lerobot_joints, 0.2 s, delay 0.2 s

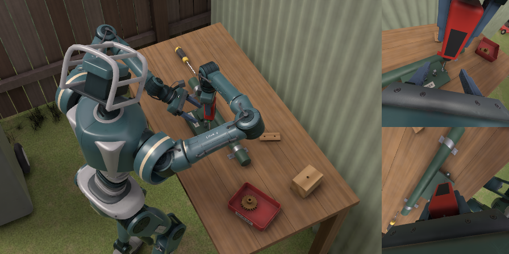R joints 112 33 -105 108 -74 83 133, 416 -108 216, 0 -1 -100, -88 -48 0, 42. L joints 91 33 -109 127 -151 37 -115, 391 -59 165, 39 -72 -57, -88 -48 0, 72. Torso joints 440. Base. Camera -491 -907 1678, 43 43 -80, 68 -73 -3
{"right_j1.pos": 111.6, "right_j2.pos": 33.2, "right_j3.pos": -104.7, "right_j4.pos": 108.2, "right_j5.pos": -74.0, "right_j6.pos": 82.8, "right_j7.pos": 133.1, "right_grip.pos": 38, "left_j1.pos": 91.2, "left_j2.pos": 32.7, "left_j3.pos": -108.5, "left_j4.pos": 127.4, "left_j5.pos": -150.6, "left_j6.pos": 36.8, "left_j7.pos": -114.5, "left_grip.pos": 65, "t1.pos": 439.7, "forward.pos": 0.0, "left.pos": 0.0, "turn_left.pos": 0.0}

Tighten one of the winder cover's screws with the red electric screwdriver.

{"right_j1.pos": 110.8, "right_j2.pos": 33.3, "right_j3.pos": -105.2, "right_j4.pos": 108.5, "right_j5.pos": -74.9, "right_j6.pos": 81.8, "right_j7.pos": 133.3, "right_grip.pos": 29, "left_j1.pos": 91.3, "left_j2.pos": 32.6, "left_j3.pos": -108.6, "left_j4.pos": 127.2, "left_j5.pos": -150.4, "left_j6.pos": 36.6, "left_j7.pos": -114.6, "left_grip.pos": 65, "t1.pos": 439.4, "forward.pos": -0.2, "left.pos": 0.1, "turn_left.pos": 0.0}
